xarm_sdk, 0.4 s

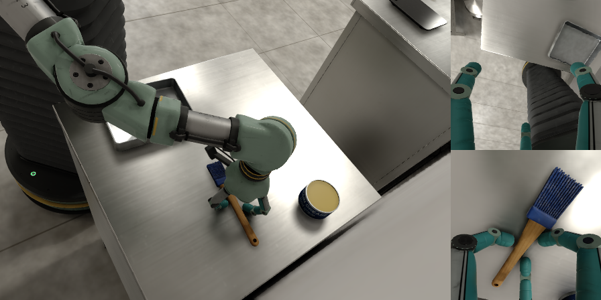R 634 -375 -1, 0 0 -100, 78 63 0, 39, tips 0 -28 132, 24 13 132, -24 13 132. L 453 -11 296, 0 0 -100, 0 -100 0, 142, tips 0 82 147, 71 -41 147, -71 -41 147. Camera 533 -694 643, 7 57 -82, 96 20 22
right.set_servo_cartesian([633.9, -374.5, -0.7, 179.9, 0.0, 128.9])
right.set_gripper_position(236)
right.move_thumb(0.0, -27.6, 132.5)
right.move_index(24.1, 13.5, 132.3)
right.move_middle(-24.4, 13.4, 132.3)
left.set_servo_cartesian([452.6, -11.0, 296.4, -179.9, 0.1, 0.1])
left.set_gripper_position(850)
left.move_thumb(0.0, 82.0, 146.6)
left.move_index(71.1, -41.0, 146.5)
left.move_middle(-71.1, -41.0, 146.5)

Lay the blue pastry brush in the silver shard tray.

right.set_servo_cartesian([633.4, -374.6, -2.4, 180.0, -0.1, 128.9])
right.set_gripper_position(181)
right.move_thumb(0.0, -22.5, 133.2)
right.move_index(20.2, 11.8, 133.0)
right.move_middle(-20.4, 11.8, 133.0)
left.set_servo_cartesian([453.0, -11.2, 296.1, -179.9, 0.1, 0.1])
